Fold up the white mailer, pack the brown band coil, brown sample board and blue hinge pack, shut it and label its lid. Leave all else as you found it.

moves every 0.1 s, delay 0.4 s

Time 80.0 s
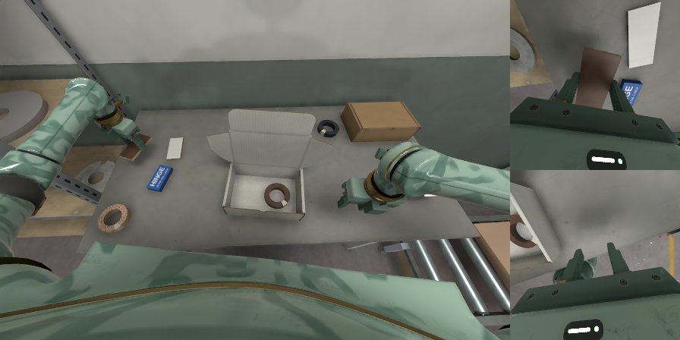C559 R563616288501600506599499488044e627554253 L388625347499600501595501468054e382574275 E506559

L552498452499496499500
L552498453499496499500
L553498455499496499500
L555498465499496499500
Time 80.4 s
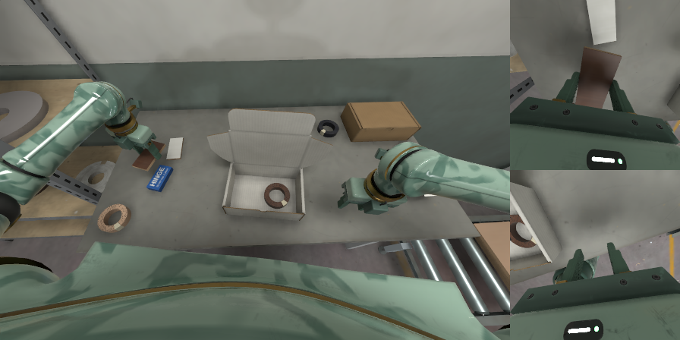C559 R563616288501600506599499488044e627554253 L409619331499600501596501473054e376573267 E506559

L560499475499496499500e529519526
L564500489499496499500e541521535
L567500498499496499500e550517540
L568500503500495499500e555512540
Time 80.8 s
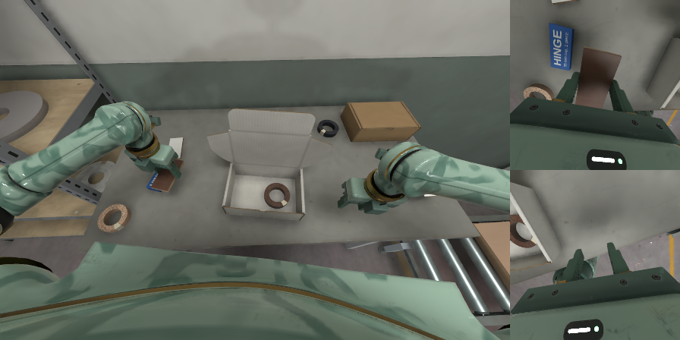C559 R563616289501600506599499488044e627554253 L433619311499600501598501479054e378574269 E506559

L568501504500495499500e558509535
L565505504500495499500e558509527
L558510503501496499500e554512515
L544523502e542521498
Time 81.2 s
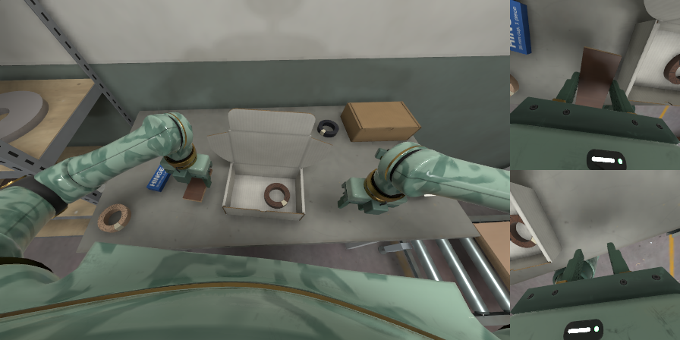C559 R563616289501600506599499488044e627554253 L460619308499600499599500485054e398581285 E506559

L528535501e530527483
L514544500e517530473
L505545500
L501536500
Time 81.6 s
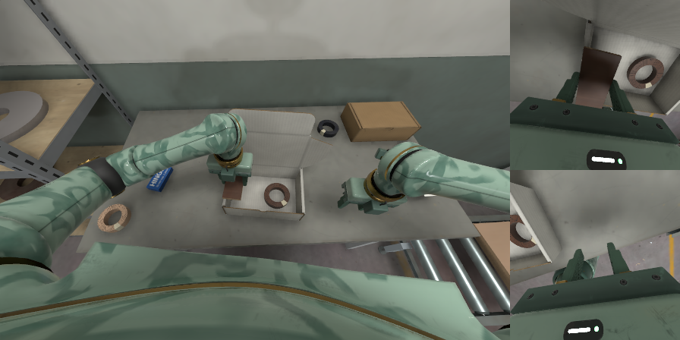C559 R563616288501600506599499488044e627554253 L483621309499600499600501491054e415584292 E506559

L499524500
L498512499
L499504499500499500512
hold
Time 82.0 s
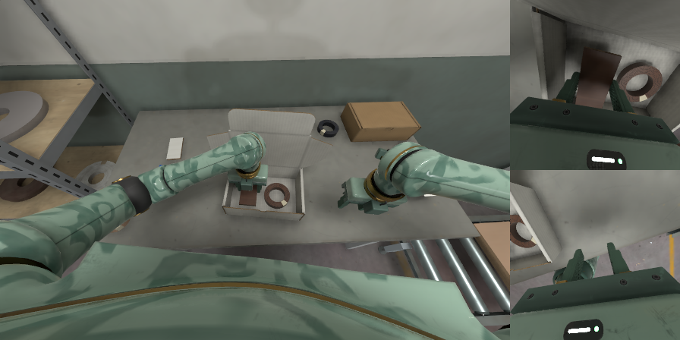C559 R563616289501600506599499488044e627554253 L491638310500600500600500491054e425595284 E506559

L500500500500500500500
hold
hold
hold
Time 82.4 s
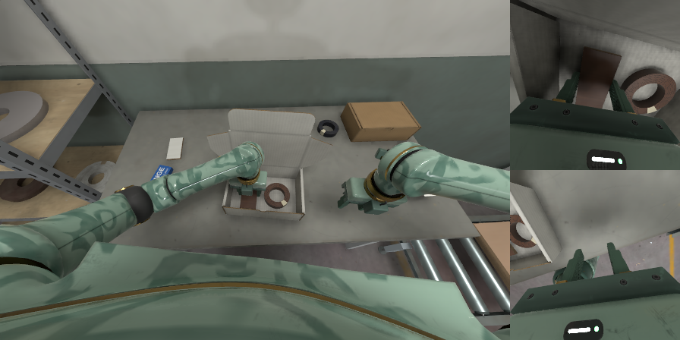C559 R563616289501600506599499488044e627554253 L491644310500600500600500492065e425597281 E506559

L499484499
L498467498
L496453499
L491449499
L475459498499501500500e475474519
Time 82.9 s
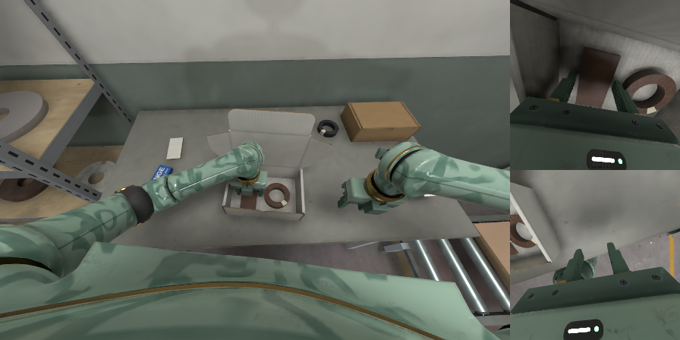C559 R563616288501600506599499488044e627554253 L491644310500600500600500492066e425597281 E506559

L457473497e459481504
L443486496499501500500e447487488
L436493496500502501500e443489477
L432496496500502501500e442489468
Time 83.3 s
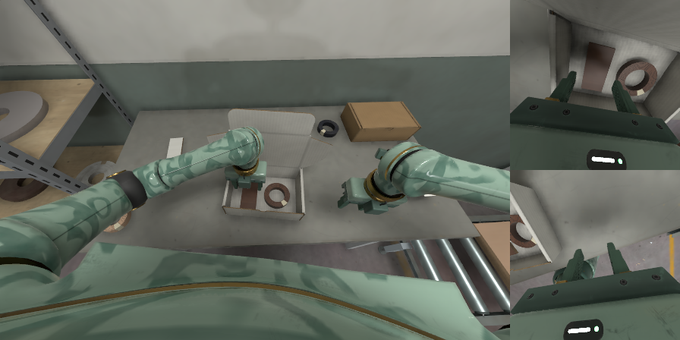C559 R563616289501600506599500488044e627554253 L489628309500600501600500492066e422590289 E506559

L432497496499502501516e444487463
L433497499e449484460
L436498505500502501500e457482462
L444502521500504501500
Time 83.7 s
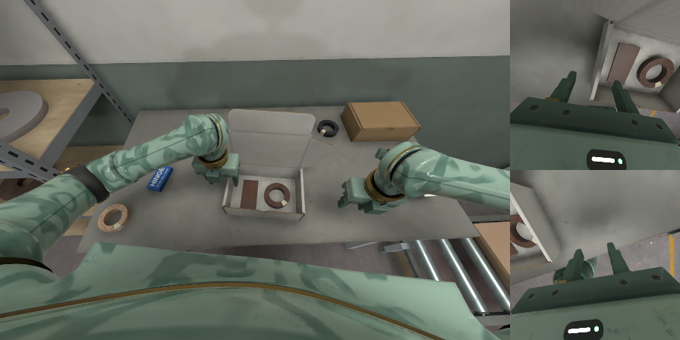C559 R563616289501600506599500488044e627554253 L468620308501600500599499490066e402584286 E506559

L451507535500506501500
L456513536500506501500
L457518529500504501500e497505489
L459524517e498508485
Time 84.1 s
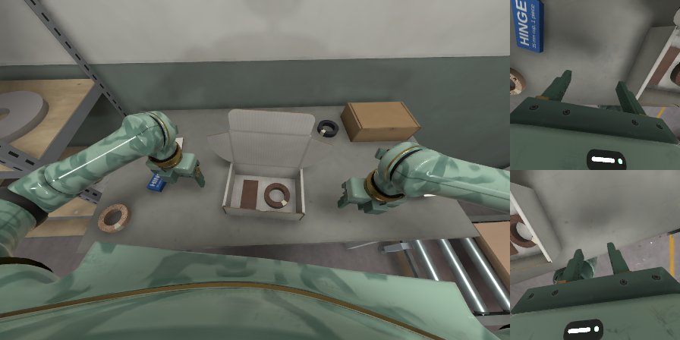C559 R563616289501600506599500488044e627554253 L441619308501600500599499487082e381578270 E506559

L460528510501502500500e498508482
L467530506
L477529504
L489519502500500501500
